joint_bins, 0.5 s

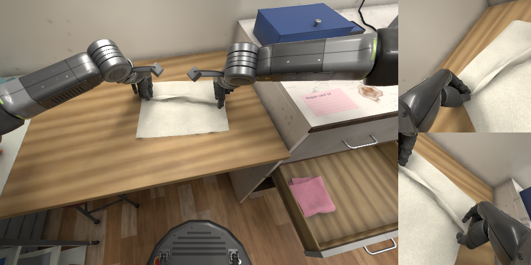R joints 111 27 -111 101 -116 62 -102, 556 -66 830, -6 -1 -100, 99 11 -6, 17, tips 16 24 124, 16 67 124, 6 44 73, -10 40 65, -21 39 58. L joints 85 43 -79 98 54 -71 51, 590 181 819, -5 1 -100, -99 10 5, 0, tips 15 -40 125, 22 -51 126, 4 -46 125, -13 -47 122, -28 -49 110. Torso joints 190. Base. Head 0 48. Camera 146 0 1260, 55 0 -84, 0 -100 0

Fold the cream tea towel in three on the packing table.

126 130 125 134 112 126 139 88 127 109 131 126 149 132 128 127 130 129 128 130 128 128 130 125 131 128 135 118 133 134 0 128 128 128 128 128 128 128 128 128 128 128 128 128 128 128 128 128 128 128 128 128
